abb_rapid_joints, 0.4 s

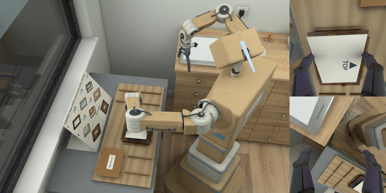R joints 116 22 -123 93 -66 22 7, 431 -232 205, 0 0 -100, -87 49 0, 126, tips 0 -74 146, 0 74 147. L joints 88 38 -109 90 -70 -1 -8, 397 309 65, -3 -1 -100, 86 50 -2, 121, tips 0 69 147, 0 -68 147. Torso joints 550. Base. Camera -255 993 1531, 41 -49 -77, -78 -62 -3
T_ROB_R: MoveAbsJ [116.4,22.4,-123.1,92.7,-66.2,22.3,7.2], vmax, fine, tool0;
T_ROB_R: g_MoveTo 126.1;
T_ROB_R: Set_thumb [0.0,-74.5,146.0];
T_ROB_R: Set_index [0.0,74.1,146.5];
T_ROB_L: MoveAbsJ [88.3,38.5,-109.3,90.4,-69.8,-0.9,-7.9], vmax, fine, tool0;
T_ROB_L: g_MoveTo 120.7;
T_ROB_L: Set_thumb [0.0,69.3,147.0];
T_ROB_L: Set_index [0.0,-68.0,147.5];
Set_torso [549.7];
Set_base [0.0,0.0,0.0];

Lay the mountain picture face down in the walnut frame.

T_ROB_R: Set_thumb [0.0,-74.6,145.9];
T_ROB_R: Set_index [0.0,73.7,146.1];
T_ROB_L: MoveAbsJ [86.9,35.8,-109.3,87.7,-68.9,-0.9,-7.9], vmax, fine, tool0;
T_ROB_L: g_MoveTo 105.7;
T_ROB_L: Set_thumb [0.0,44.3,150.8];
T_ROB_L: Set_index [0.0,-29.9,150.5];
